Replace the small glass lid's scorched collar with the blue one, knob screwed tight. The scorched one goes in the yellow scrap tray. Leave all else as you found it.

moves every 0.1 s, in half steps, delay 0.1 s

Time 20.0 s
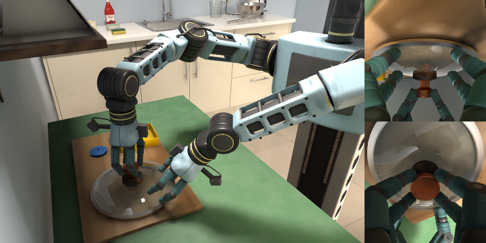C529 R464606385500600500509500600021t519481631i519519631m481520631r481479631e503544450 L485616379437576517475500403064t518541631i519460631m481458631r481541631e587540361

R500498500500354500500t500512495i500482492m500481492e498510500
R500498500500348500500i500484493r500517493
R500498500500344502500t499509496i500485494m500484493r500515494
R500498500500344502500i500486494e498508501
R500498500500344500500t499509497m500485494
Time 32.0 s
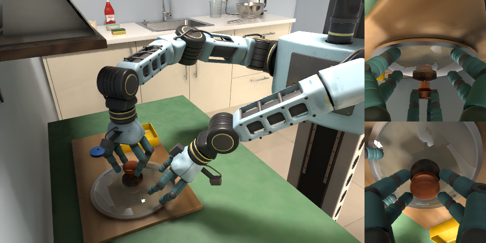C529 R464606385500600500408500540037t518473631i519526631m481526631r481474631e502547451 L485616379437576516475500403064t518541631i519460631m481458631r481541631e587540361

R500500500500658500500t500506500i500494500m500495500r500505500e506490493
R502500500500660500500
R502500499500638500500t500506500i500494500m500495500
R502500499500602500500t500505500i500495500m500495500r500505500
R500500500502552500500m500496500r500505500
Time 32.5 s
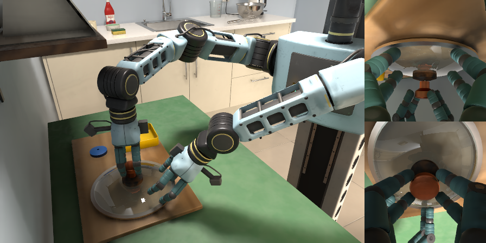C529 R464606385500600500492500600026t518479631i519521631m481522631r481478631e503545451 L485616379437576516475500403064t518541631i519460631m481458631r481541631e587540361

R500500500500508500500t500507497i500489496m500490497r500510497
R502500500500460500500t500513495i500480492m500481492r500518493
R502498500500412500500t500511495i500482492m500482493r500517493e500502500
R502498500500374500500t500509497i500485494m500485495r500514495
R502496500500354500500i500485494m500486495r500514495
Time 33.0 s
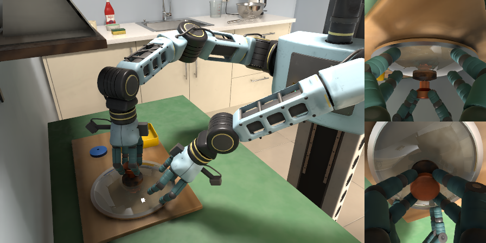C529 R464606385500600500496500600018t519483630i519517631m481518630r481482630e503545451 L485616379437576517475500403064t518541631i519460631m481458631r481541631e587540361

R502496500500346500500t500510496i500484493m500485494r500516494
R500498500500344500500r500515494e500508500
R502498500500344500500
R502496500500344500500
R502496500500344500500
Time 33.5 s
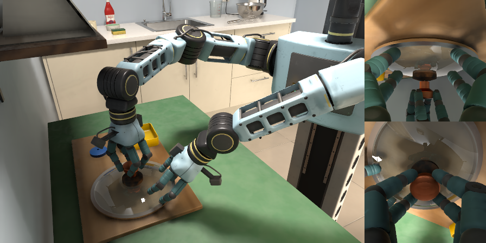C529 R464606385500600500412500547018t519483630i519517630m481517630r481482630e502546451 L485616379437576517475500403064t518541631i519460631m481458631r481541631e587540361

R500498500500344500500i500483493m500484494r500516494e500508498
R500498500500344500500
R502496500500344500500
R502496500500344500500
R502496500500344500500e499508498
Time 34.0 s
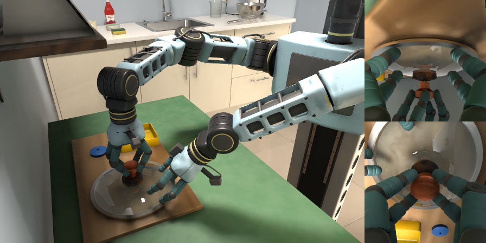C529 R464606385500600500417500444018t519483630i519517630m481517630r481482630e502548451 L485616379437576517475500403064t518541631i519460631m481458631r481541631e587540361

R502498500500344500500
R502496500500344500500
R502496500500344500500e499506494
R500496500500344500500
R500496500502344500500
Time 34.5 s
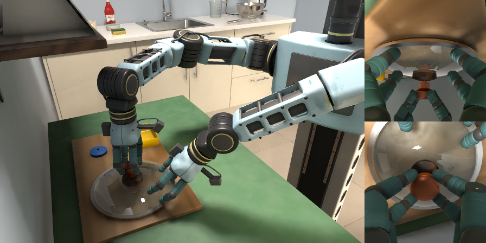C529 R464606385500600500511500401018t519483630i519517630m481517630r481482630e501550452 L485616379437576517475500403064t518541631i519460631m481458631r481541631e587540361

R502496500502344500500e502504492
R502496500502344500500
R502496500500344500500
R502498500500344500500e500504498
R502496500500344500500
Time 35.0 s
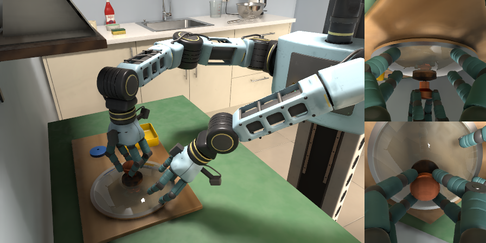C529 R464606385500600500593500463018t519483630i519517630m481517630r481482630e501551452 L485616379437576516475500403064t518541631i519460631m481458631r481541631e587540361

R502496500500344500500i501483493m501484493r501516493
R502496500500342500500e501502496
R500498500500364500500t499505499i501491497m501492497r501509497
R502496500500400502500t500501500i500501500m500500501r500500501
R502496500500442502500t500498500i500502500m500502500r500498500
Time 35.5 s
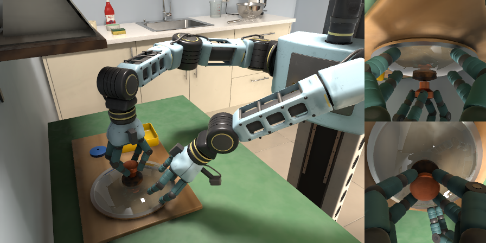C529 R464606385500600500577500563018t519483630i519517630m481517630r481482630e501552452 L485616379437576516475500403064t518541631i519460631m481458631r481541631e587540361

R502498500500472500500t500496500i500504500m500504500r500496500
Rt500493500i500507500m500507500r500494500
Rt499492500i500508500m500508500r500493500
Rt499495500i500505500r500495500
Rm500503500r500498500
